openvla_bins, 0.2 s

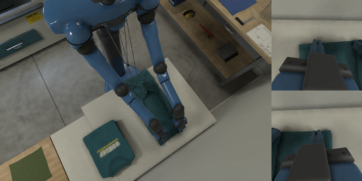R 223 382 1144, 44 69 58, -74 64 -20, 5. L 352 310 1165, 23 81 54, -94 33 -11, 3. Base. Camera 1243, 0 -30 -95

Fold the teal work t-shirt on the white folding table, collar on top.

128 128 128 128 128 128 110 128 128 128 128 128 128 110 128 128 128
